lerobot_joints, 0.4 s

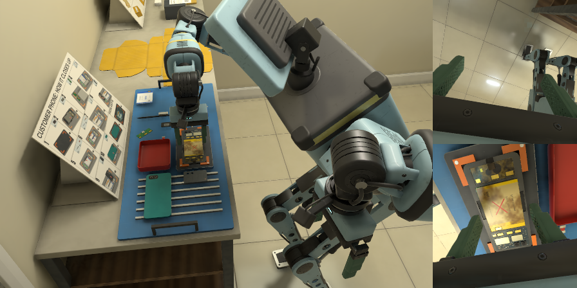R joints 147 38 -102 120 -74 83 0, 431 -137 878, 0 0 -100, 98 -18 1, 68. L joints 70 126 -4 121 134 -102 23, 279 425 1067, 0 0 -100, 0 -100 0, 110. Torso joints 282. Base. Camera 557 737 1662, -17 -72 -68, -96 27 -4
{"right_j1.pos": 146.9, "right_j2.pos": 37.6, "right_j3.pos": -102.3, "right_j4.pos": 120.4, "right_j5.pos": -74.5, "right_j6.pos": 82.8, "right_j7.pos": 0.1, "right_grip.pos": 62, "left_j1.pos": 69.9, "left_j2.pos": 125.6, "left_j3.pos": -3.8, "left_j4.pos": 121.4, "left_j5.pos": 134.2, "left_j6.pos": -101.8, "left_j7.pos": 23.5, "left_grip.pos": 100, "t1.pos": 281.9, "forward.pos": 0.0, "left.pos": 0.0, "turn_left.pos": 0.0}

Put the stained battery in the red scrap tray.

{"right_j1.pos": 146.5, "right_j2.pos": 37.4, "right_j3.pos": -102.3, "right_j4.pos": 120.8, "right_j5.pos": -74.8, "right_j6.pos": 82.5, "right_j7.pos": 0.6, "right_grip.pos": 62, "left_j1.pos": 69.9, "left_j2.pos": 125.6, "left_j3.pos": -3.8, "left_j4.pos": 121.4, "left_j5.pos": 134.2, "left_j6.pos": -101.8, "left_j7.pos": 23.5, "left_grip.pos": 100, "t1.pos": 282.0, "forward.pos": 0.0, "left.pos": -0.2, "turn_left.pos": 0.0}
